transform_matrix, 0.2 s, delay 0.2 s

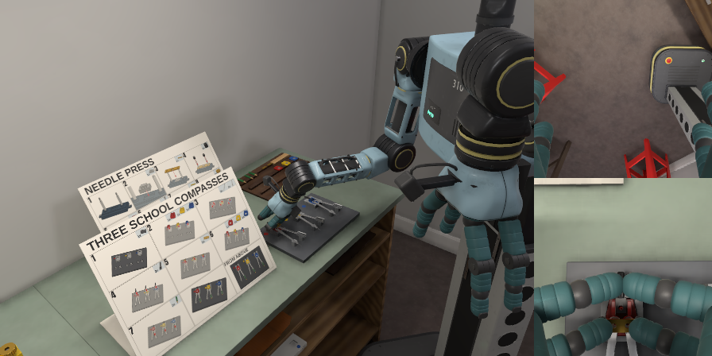R 465 -254 43, 31 -39 -87, -78 -62 0, 0, tips 19 -7 109, 19 7 108, -19 12 110, -19 -15 109. L 352 448 468, 0 0 -100, 0 -100 0, 112, tips 19 66 131, 19 -66 131, -19 -66 131, -19 66 131. Base. Camera 622 794 814, -12 -85 -51, -98 17 -5
right matrix: 0.541 -0.781 0.313 0.465 -0.676 -0.625 -0.391 -0.254 0.501 0.000 -0.865 0.043; gripper: 0.000; thumb: 0.019 -0.007 0.109; index: 0.019 0.007 0.108; middle: -0.019 0.012 0.110; ring: -0.019 -0.015 0.109
left matrix: 1.000 -0.001 -0.002 0.352 -0.001 -1.000 -0.002 0.448 -0.002 0.002 -1.000 0.468; gripper: 0.112; thumb: 0.019 0.066 0.131; index: 0.019 -0.066 0.131; middle: -0.019 -0.066 0.131; ring: -0.019 0.066 0.131
base: 0.000 0.000 0.000

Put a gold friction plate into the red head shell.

right matrix: 0.541 -0.780 0.315 0.464 -0.676 -0.626 -0.390 -0.255 0.501 -0.002 -0.865 0.042; thumb: 0.019 -0.007 0.108; index: 0.019 0.007 0.107; middle: -0.019 0.008 0.108; ring: -0.019 -0.012 0.108
left matrix: 1.000 0.000 -0.001 0.352 0.000 -1.000 -0.002 0.448 -0.001 0.002 -1.000 0.468
